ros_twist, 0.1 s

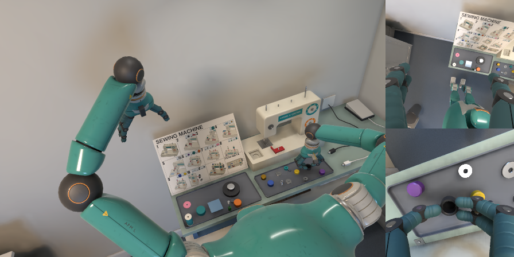R 439 -433 36, 0 0 -100, 28 96 0, 21, tips 0 -21 130, 12 16 131, -12 17 131. L 423 230 602, 27 6 -96, 14 -99 -3, 126, tips 0 75 145, 12 -74 147, -12 -74 147. Base. Camera -270 200 1136, 75 -13 -65, -31 -94 -17

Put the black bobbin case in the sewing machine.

right_twist: {linear: {x: 0.082, y: 0.186, z: 0.084}, angular: {x: 0.00, y: 0.00, z: -0.73}}
right_gripper: {position: 0.007}
right_thumb: {thumb_x: 0.000, thumb_y: 0.000, thumb_z: 0.000}
right_index: {index_x: 0.000, index_y: 0.000, index_z: 0.000}
right_middle: {middle_x: 0.000, middle_y: 0.000, middle_z: 0.000}
left_twist: {linear: {x: 0.000, y: 0.000, z: 0.000}, angular: {x: 0.00, y: 0.00, z: 0.00}}
left_gripper: {position: 0.126}
left_thumb: {thumb_x: 0.000, thumb_y: 0.000, thumb_z: 0.000}
left_index: {index_x: 0.000, index_y: 0.000, index_z: 0.000}
left_middle: {middle_x: 0.000, middle_y: 0.000, middle_z: 0.000}
cmd_vel: {linear: {x: 0.000, y: 0.000}, angular: {z: 0.00}}
